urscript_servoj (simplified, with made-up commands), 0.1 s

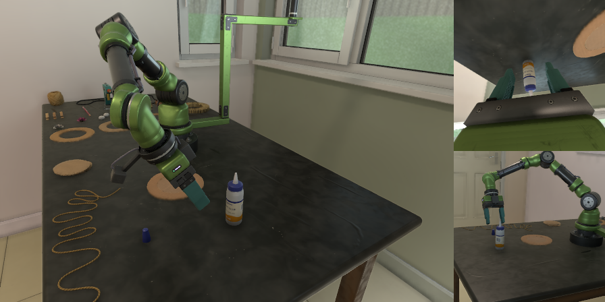R joints 48 50 43 78 -29 86 -133, 463 -95 104, -4 48 -88, -100 -9 0, 64. Camera 924 -256 424, -81 42 -42, 45 89 3
servoj([0.8440, 0.8673, 0.7426, 1.3530, -0.5078, 1.4962, -2.3229])
rq_move(81)

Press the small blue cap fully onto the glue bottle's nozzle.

servoj([0.8242, 0.7762, 0.6482, 1.4261, -0.6221, 1.3677, -2.2498])
